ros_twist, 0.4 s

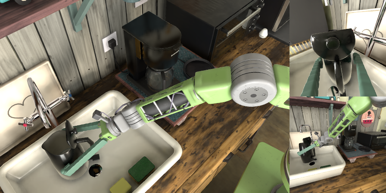R 901 532 65, 58 64 -50, 74 -68 0, 140. Camera 393 702 966, 37 -49 -79, -81 -58 -2

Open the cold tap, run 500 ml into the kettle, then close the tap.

twist: {linear: {x: -0.032, y: -0.036, z: 0.020}, angular: {x: 0.00, y: 0.00, z: 0.00}}
gripper: {position: 0.140}
